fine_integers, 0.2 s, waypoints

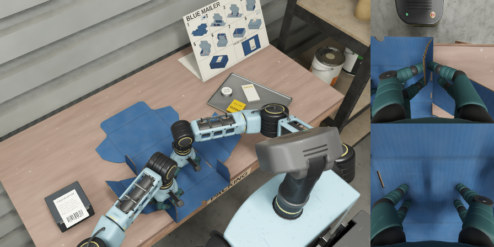R 466 -19 16, 0 0 -100, -1 100 0, 89, tips 19 -53 131, 19 53 131, -19 53 131, -19 -53 131. L 383 120 60, 0 0 -100, -1 100 0, 0, tips 19 -2 125, 19 -16 121, -19 -15 129, -19 18 128. Base. Camera -116 428 1193, 50 -39 -78, -62 -79 0
46623,-1921,1605,139,-31414,-2,8934,1864,-5280,13122,1857,5274,13124,-1857,5303,13115,-1857,-5304,13110,38305,11984,6019,-129,31391,25,0,1884,-215,12495,1857,-1611,12107,-1857,-1509,12890,-1857,1844,12834,0,0,0

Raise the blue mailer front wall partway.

46625,-1963,445,130,-31422,98,9403,1863,-5357,13144,1857,5667,13113,-1857,5569,13099,-1857,-5220,13184,40300,12040,6577,-204,31412,-11,0,1859,-2062,10980,1857,-235,11494,-1857,-2509,13189,-1857,2244,13134,16,1,0
